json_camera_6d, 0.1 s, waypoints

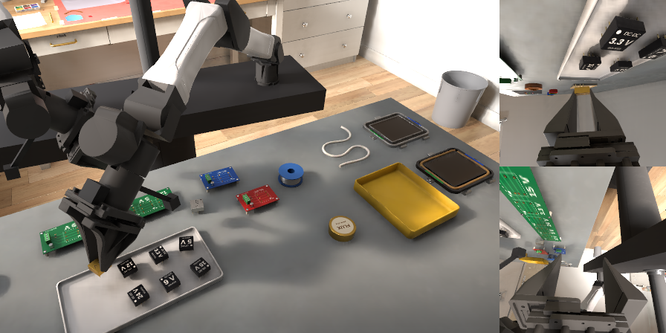R -292 -21 733, 62 33 71, -49 -55 68, 75. L -233 147 581, -44 89 -12, 83 35 -43, 24. Camera 541, 0 -77 -64
{"right": {"position": [-0.292, -0.021, 0.733], "rotation": [-0.614, 0.768, 0.182, -0.490, -0.552, 0.675], "gripper": 0.075}, "left": {"position": [-0.233, 0.147, 0.581], "rotation": [0.338, 0.291, 0.895, 0.832, 0.351, -0.428], "gripper": 0.024}}

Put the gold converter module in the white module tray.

{"right": {"position": [-0.292, -0.021, 0.733], "rotation": [-0.621, 0.761, 0.188, -0.484, -0.560, 0.672], "gripper": 0.075}, "left": {"position": [-0.235, 0.177, 0.598], "rotation": [0.343, 0.282, 0.896, 0.830, 0.357, -0.429], "gripper": 0.014}}
